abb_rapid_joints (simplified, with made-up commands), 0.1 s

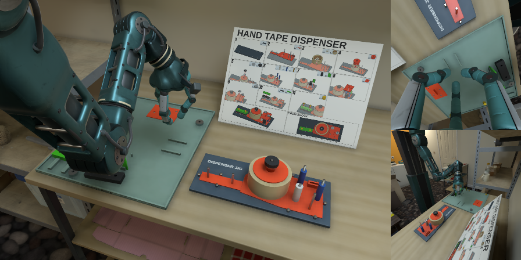R joints -9 17 108 -37 -104 -130, 482 -4 142, -1 0 -100, -54 84 1, 24, tips 0 -21 153, 18 10 152, -17 10 153. Torso joints 731. Base. Camera -103 -281 614, 73 27 -63, 33 -94 -1
MoveAbsJ [-8.6,17.4,107.9,-37.1,-103.7,-130.0], v10, fine, tool0;
g_MoveTo 24.5;
Set_thumb [0.0,-20.6,152.5];
Set_index [18.1,10.5,152.2];
Set_middle [-17.4,10.1,152.6];
Set_torso [730.9];
Set_base [0.0,0.0,0.0];

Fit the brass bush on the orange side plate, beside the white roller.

MoveAbsJ [-17.4,17.0,108.4,-36.6,-103.6,-129.8], v400, fine, tool0;
g_MoveTo 25.0;
Set_thumb [0.0,-21.2,152.6];
Set_index [18.0,10.8,152.2];
Set_middle [-17.9,10.5,152.6];
Set_base [-0.1,0.0,0.0];
